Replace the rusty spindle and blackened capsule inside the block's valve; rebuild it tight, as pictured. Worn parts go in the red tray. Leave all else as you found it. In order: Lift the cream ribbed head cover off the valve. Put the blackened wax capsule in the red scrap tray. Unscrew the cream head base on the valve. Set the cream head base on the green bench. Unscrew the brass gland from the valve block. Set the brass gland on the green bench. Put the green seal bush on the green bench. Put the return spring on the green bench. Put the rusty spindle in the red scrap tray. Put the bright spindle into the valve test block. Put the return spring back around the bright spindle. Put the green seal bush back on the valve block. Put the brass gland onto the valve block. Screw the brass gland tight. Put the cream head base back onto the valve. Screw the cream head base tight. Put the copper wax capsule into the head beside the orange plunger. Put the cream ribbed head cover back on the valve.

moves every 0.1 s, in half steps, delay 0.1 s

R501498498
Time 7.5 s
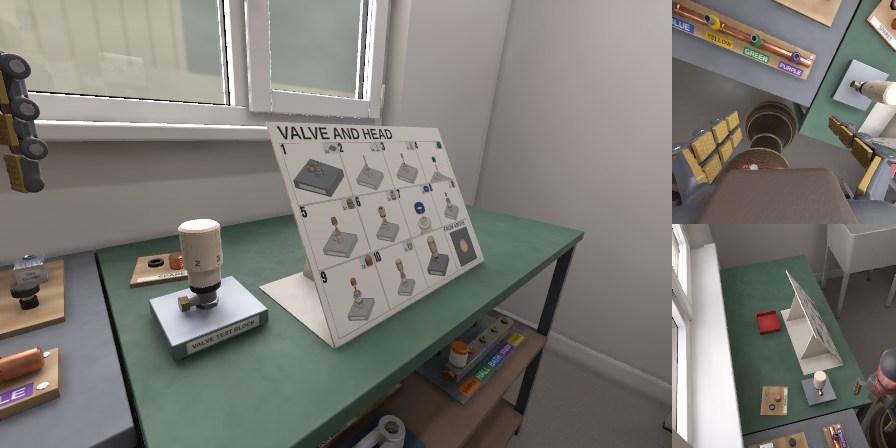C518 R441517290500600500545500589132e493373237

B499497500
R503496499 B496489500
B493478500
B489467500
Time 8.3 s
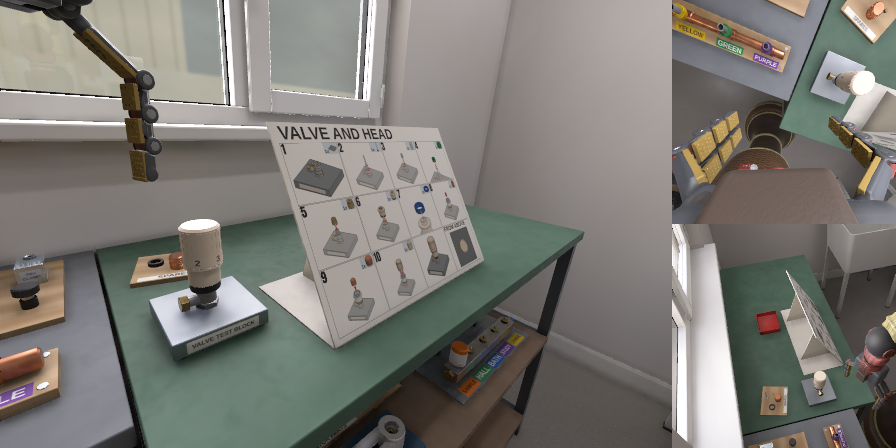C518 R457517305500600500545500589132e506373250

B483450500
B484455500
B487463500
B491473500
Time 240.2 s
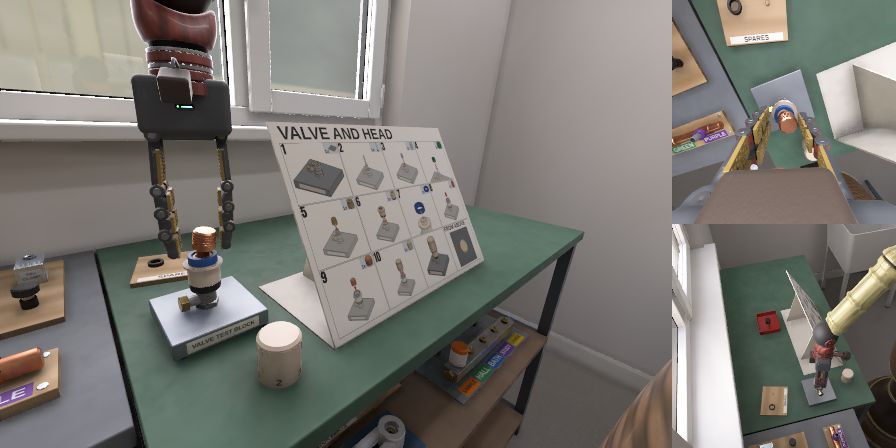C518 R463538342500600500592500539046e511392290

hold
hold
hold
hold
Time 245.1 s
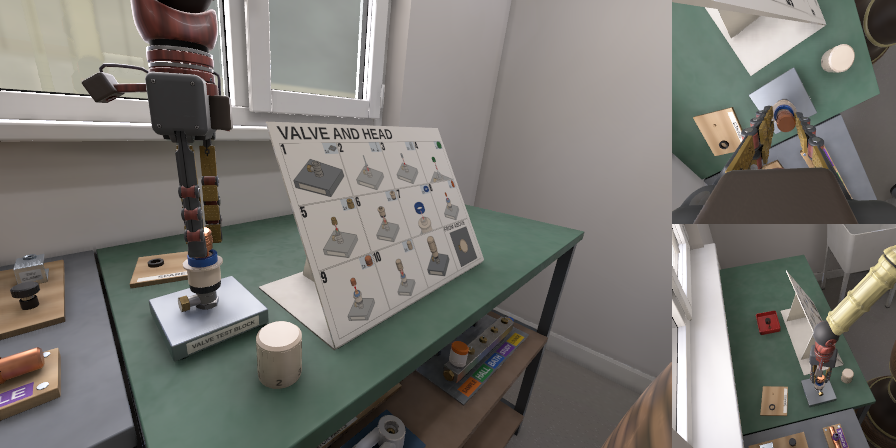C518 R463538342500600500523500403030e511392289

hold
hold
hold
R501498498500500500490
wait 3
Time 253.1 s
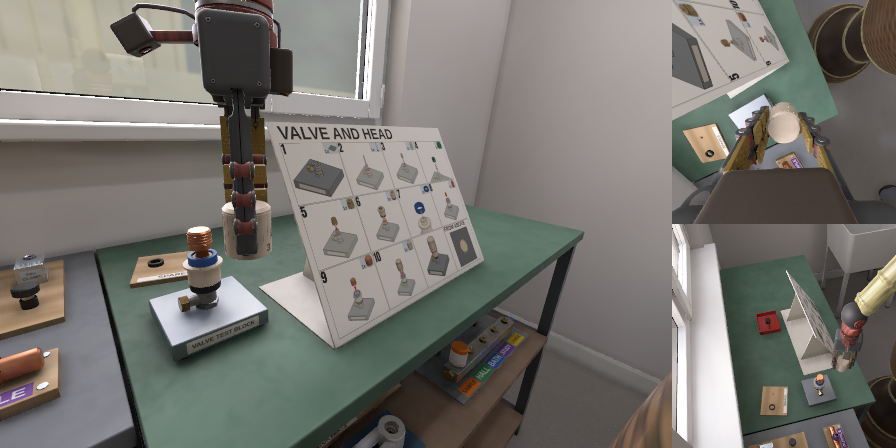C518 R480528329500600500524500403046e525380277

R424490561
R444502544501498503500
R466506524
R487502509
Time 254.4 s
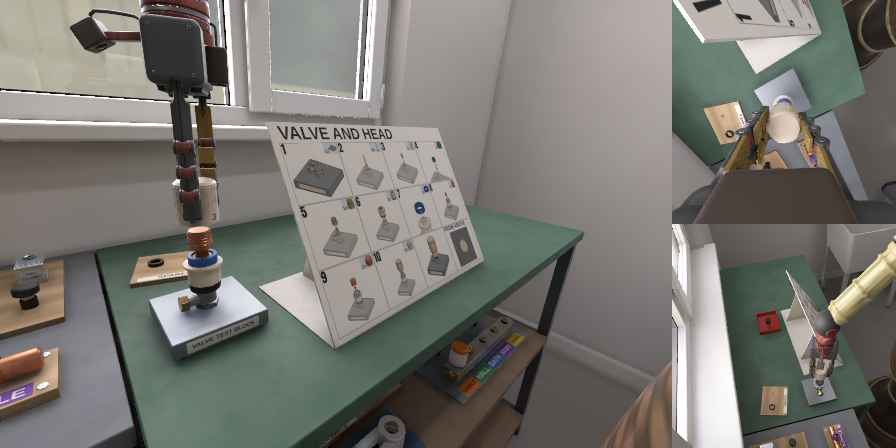C518 R463526343500600500526500403046e515386285

R501508498
R501510498
R501508498
R502508496
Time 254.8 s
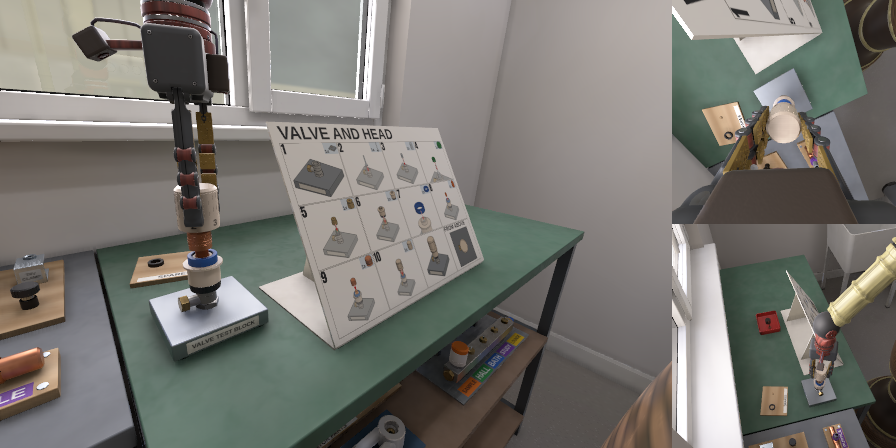C518 R463529343500600500526500403046e515387286

R502508496
R502510496
R501510498
R501508498
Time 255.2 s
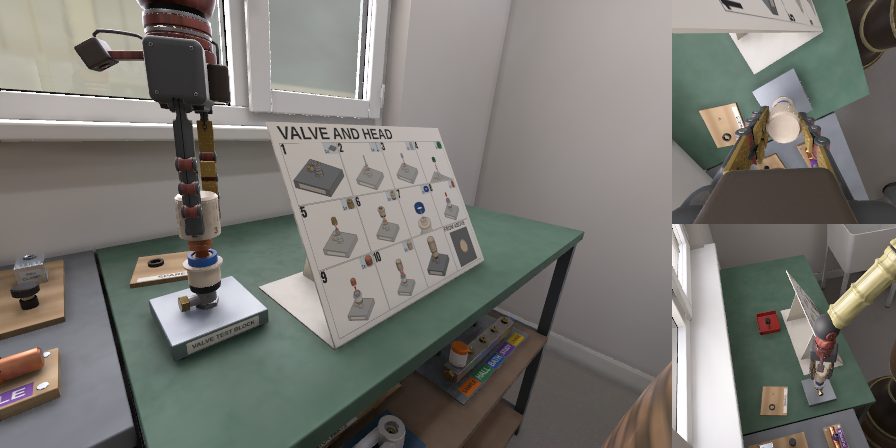C518 R463531342500600500526500403046e514388287

R501508498
R503508499
R503508499
R501508498
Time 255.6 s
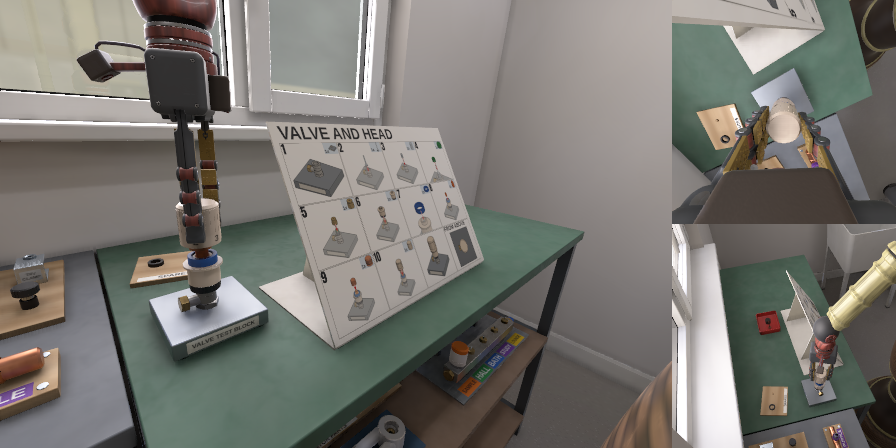C518 R463533343500600500526500403046e513389288

R501510498
R501510498
R501508498
R501508498
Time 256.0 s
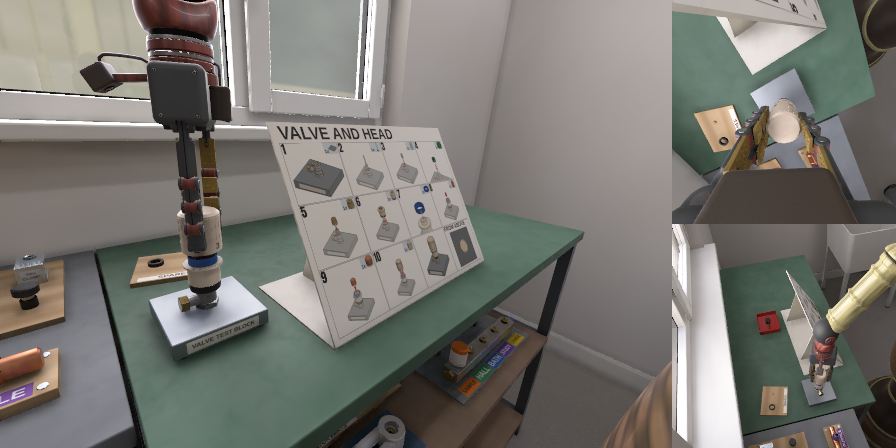C518 R463536343500600500526500403046e512391289

R502508496
R502508496
R501508498
R501508498
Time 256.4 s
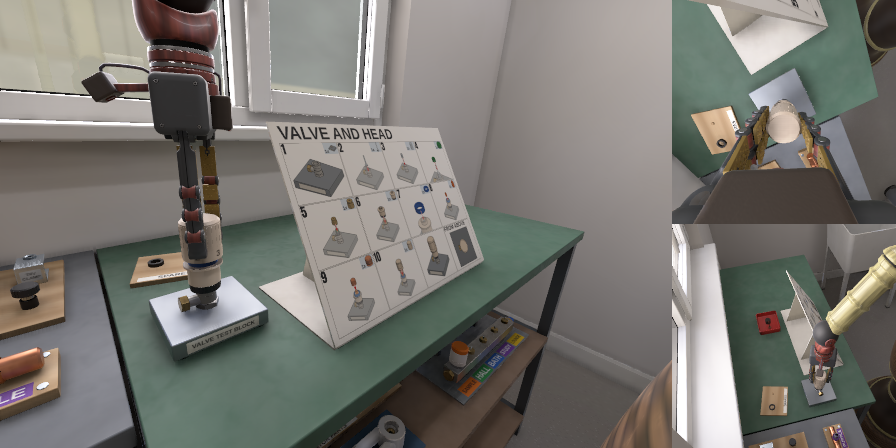C518 R463538342500600500526500403046e511392289

R501508498
R501508498
R501510498
R501514498
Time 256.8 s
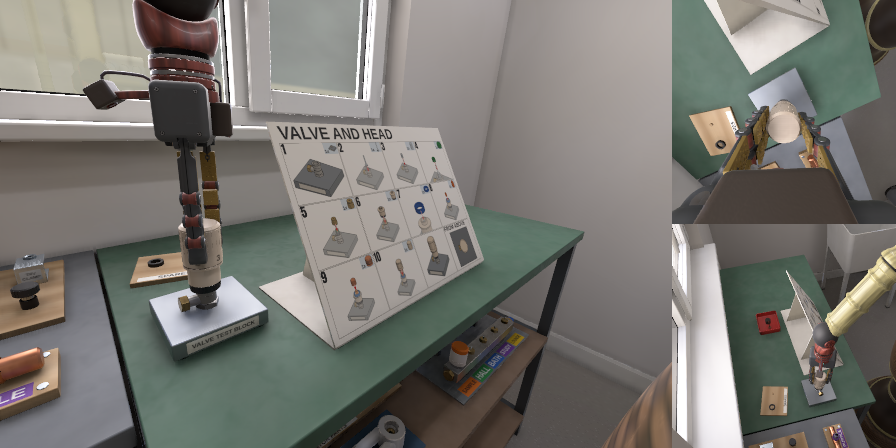C518 R463540343500600500526500403046e511393290

R501518498
R503522499
R503524499
hold
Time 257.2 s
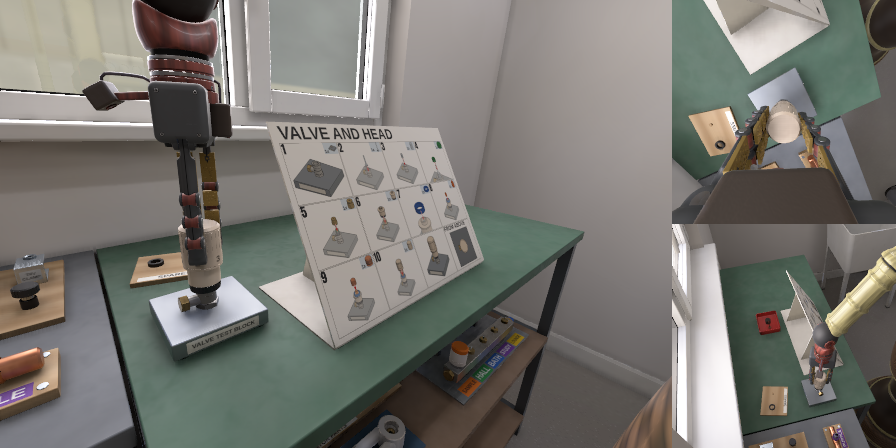C518 R463540342500600500526500403046e510394291

R500498500
hold
hold
hold
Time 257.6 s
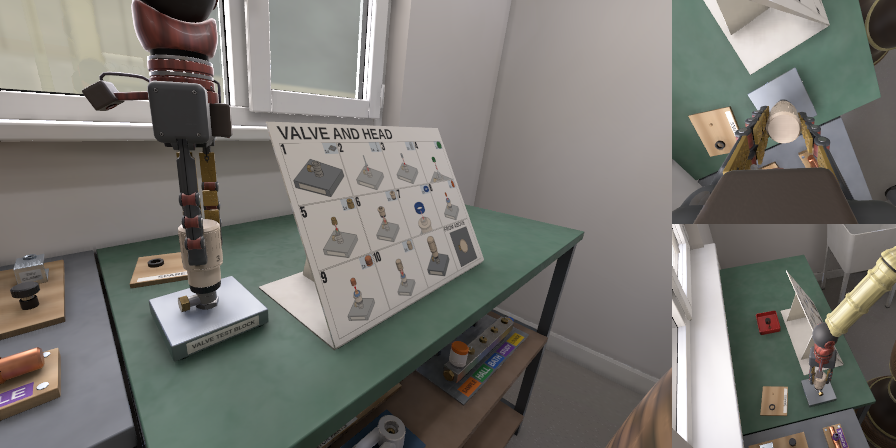C518 R463540342500600500526500403046e510393291

hold
hold
R503496499
R503494499
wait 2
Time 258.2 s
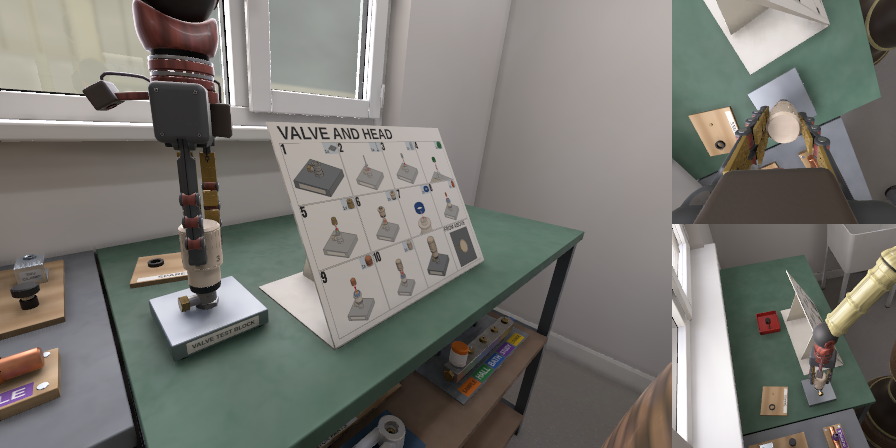C518 R463540342500600500526500403046e511393290

R501494498502500501510
R501494498500500500509
R501494498500500500500
hold
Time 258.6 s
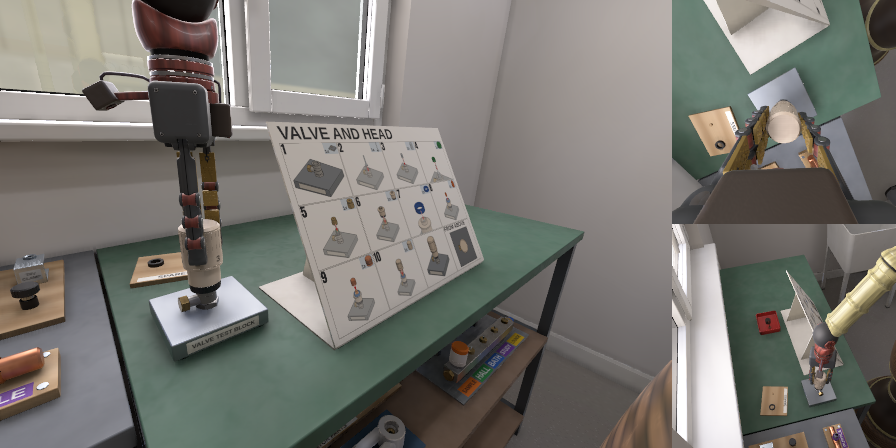C518 R463540342500600500526500403046e511393290

hold
hold
hold
hold
R501490498500500500525
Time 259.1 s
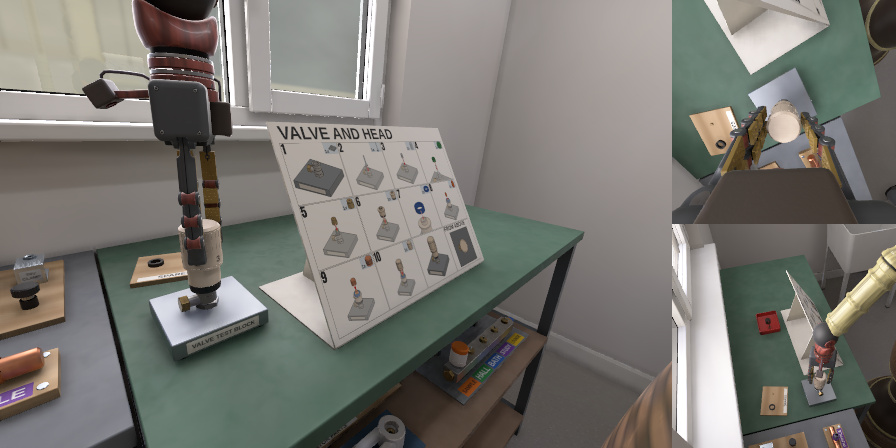C518 R463540343500600500526500403055e511393290

R503476499
R503454499
R502434496
R503416493
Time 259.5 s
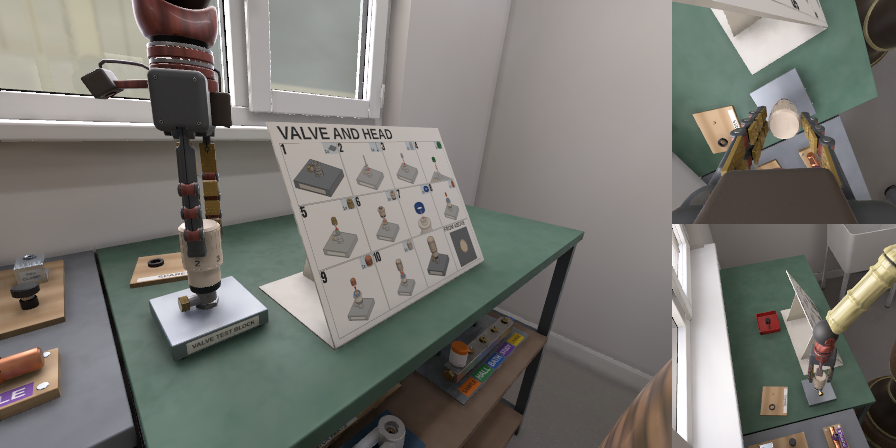C518 R463536343500600500526500403055e512391289

R510406489
R519412478
R530428465
R536454457
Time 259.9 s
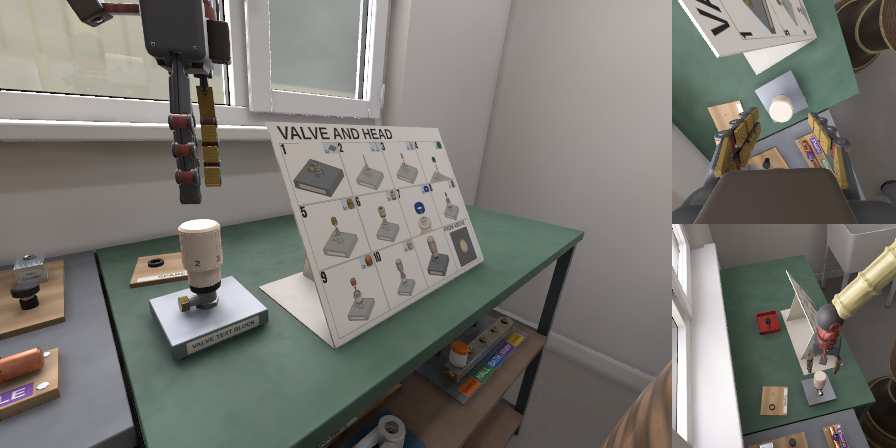C518 R464521341500600500526500403079e519382281

R534474461
R525490472
R513498486
hold
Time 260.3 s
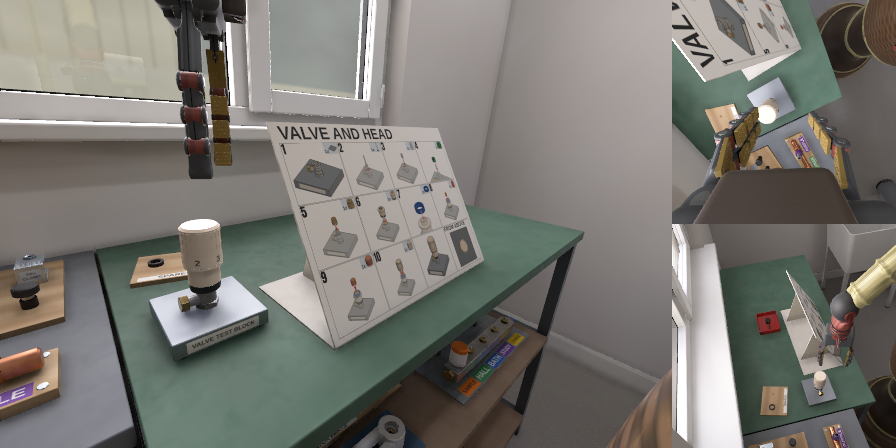C518 R471512333500600500526500403080e526376273

hold
hold
hold
hold
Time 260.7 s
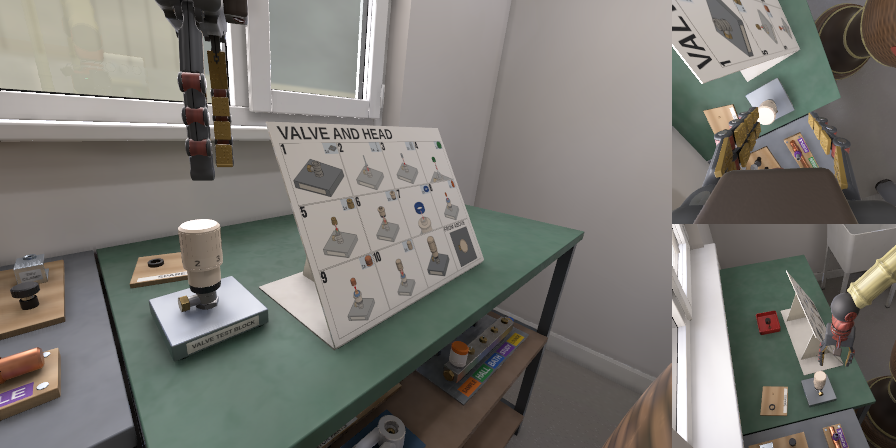C518 R471513333500600500526500403080e526376273

hold
hold
hold
hold
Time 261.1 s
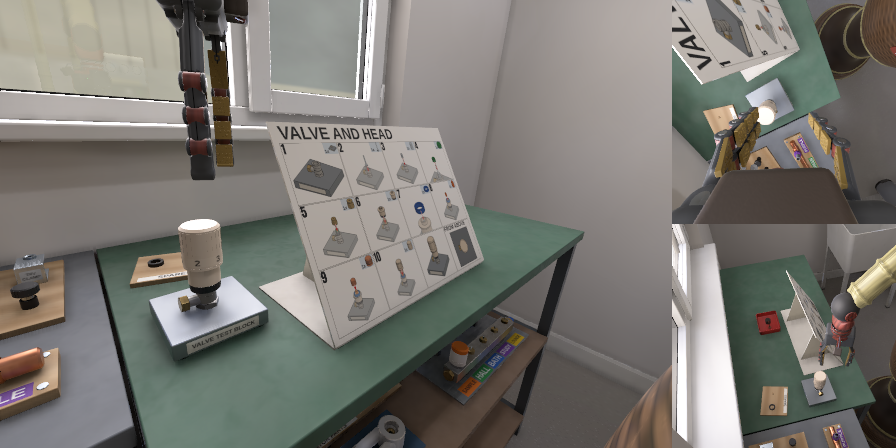C518 R471513333500600500526500403080e526376273

hold
hold
hold
hold
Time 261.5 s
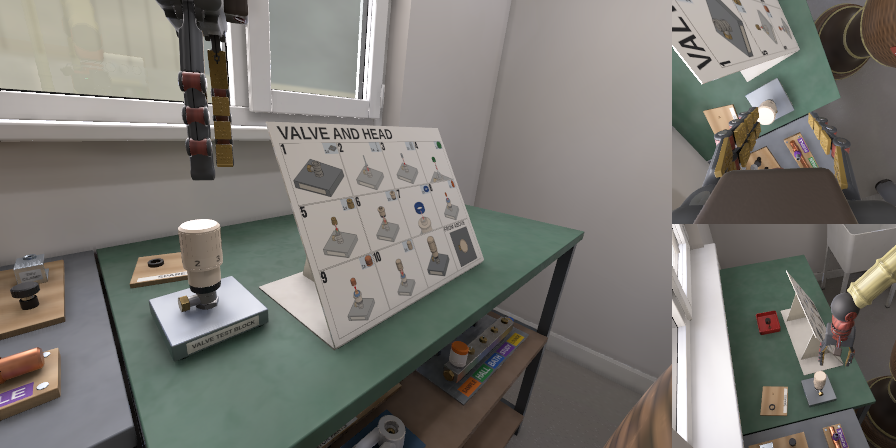C518 R471513333500600500526500403080e526376273

done
